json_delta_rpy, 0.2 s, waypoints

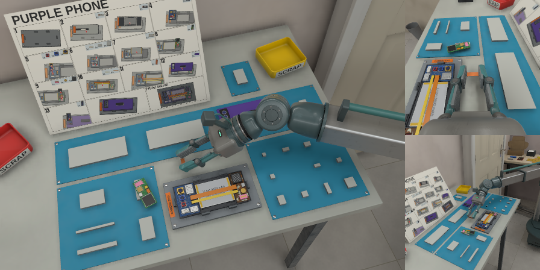R 974 -443 38, 87 0 -50, 0 -100 0, 25. Base. Camera 1011 -22 813, -10 -52 -85, -97 24 -4

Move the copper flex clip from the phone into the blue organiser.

{"arm": {"position": {"x": 0.3, "y": -6.7, "z": -18.0}, "grip": 0.21}}
